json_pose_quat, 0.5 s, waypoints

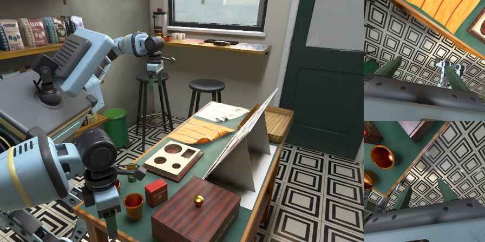R 531 -302 121, 0 0 -100, 65 -76 0, 66. L 392 453 213, 0 0 -100, 0 -100 0, 110. Base. Camera 802 -681 606, -21 87 -44, 97 24 1
{"right": {"position": [0.531, -0.302, 0.121], "rotation": [0.002, -0.939, -0.344, -0.002], "gripper": 0.066}, "left": {"position": [0.392, 0.453, 0.213], "rotation": [0.001, 1.000, 0.000, 0.000], "gripper": 0.110}, "base": [0.000, 0.000, 0.000]}

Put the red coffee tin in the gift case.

{"right": {"position": [0.530, -0.303, 0.121], "rotation": [0.002, -0.939, -0.344, -0.003]}, "left": {"position": [0.391, 0.453, 0.214], "rotation": [0.000, 1.000, 0.000, 0.000]}, "base": [-0.009, 0.062, 0.208]}
